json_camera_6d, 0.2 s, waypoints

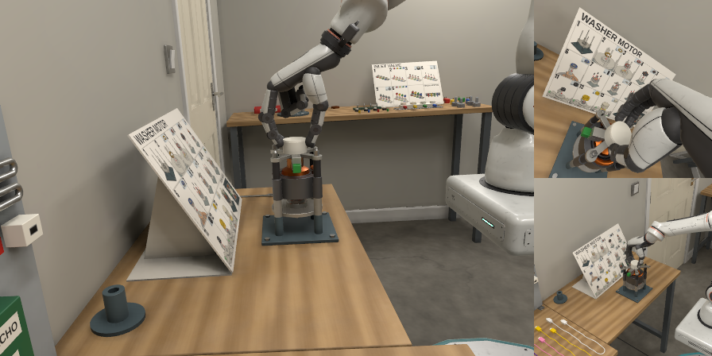R 58 -85 880, 3 96 29, -96 -5 26, 43, tips 21 34 176, 34 97 178, 9 99 178, -14 61 79, -31 59 72. Base. Camera 1165, -6 -96 -27
{"arm": {"position": [0.058, -0.085, 0.880], "rotation": [-0.265, 0.286, -0.921, -0.964, -0.046, 0.263], "gripper": 0.043, "thumb": [0.021, 0.034, 0.176], "index": [0.034, 0.097, 0.178], "middle": [0.009, 0.099, 0.178], "ring": [-0.014, 0.061, 0.079], "little": [-0.031, 0.059, 0.072]}, "base": [0.000, 0.000, 0.000]}

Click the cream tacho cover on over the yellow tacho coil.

{"arm": {"position": [0.058, -0.087, 0.879], "rotation": [-0.266, 0.286, -0.921, -0.964, -0.049, 0.263], "gripper": 0.044, "thumb": [0.021, 0.034, 0.176], "index": [0.034, 0.098, 0.178], "middle": [0.009, 0.100, 0.178], "ring": [-0.015, 0.061, 0.080], "little": [-0.031, 0.059, 0.072]}, "base": [0.000, 0.000, 0.000]}
